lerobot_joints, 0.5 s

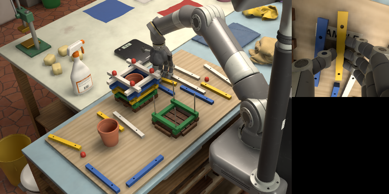R joints 22 58 10 67 -28 66 51, 725 -197 38, 0 0 -100, 17 -98 0, 12, tips 0 -19 175, 30 17 178, 0 17 177, -30 16 178. Torso joints 746. Base. Camera -416 905 1244, 58 -50 -64, -70 -71 -9
{"j1.pos": 21.8, "j2.pos": 58.0, "j3.pos": 9.6, "j4.pos": 66.9, "j5.pos": -27.8, "j6.pos": 65.6, "j7.pos": 51.2, "grip.pos": 8, "thumb_x.pos": 0.0, "thumb_y.pos": -18.7, "thumb_z.pos": 174.9, "index_x.pos": 30.3, "index_y.pos": 16.7, "index_z.pos": 177.6, "middle_x.pos": 0.0, "middle_y.pos": 16.6, "middle_z.pos": 177.4, "ring_x.pos": -30.3, "ring_y.pos": 16.3, "ring_z.pos": 177.7, "t1.pos": 746.0, "forward.pos": 0.0, "left.pos": 0.0, "turn_left.pos": 0.0}

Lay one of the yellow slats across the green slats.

{"j1.pos": 21.7, "j2.pos": 54.9, "j3.pos": 9.4, "j4.pos": 67.6, "j5.pos": -27.9, "j6.pos": 68.4, "j7.pos": 49.9, "grip.pos": 0, "thumb_x.pos": 0.0, "thumb_y.pos": 3.1, "thumb_z.pos": 165.1, "index_x.pos": 30.3, "index_y.pos": 4.7, "index_z.pos": 172.9, "middle_x.pos": 0.0, "middle_y.pos": 4.6, "middle_z.pos": 173.4, "ring_x.pos": -30.3, "ring_y.pos": 4.4, "ring_z.pos": 172.9, "t1.pos": 746.2, "forward.pos": 0.1, "left.pos": 0.0, "turn_left.pos": 0.0}
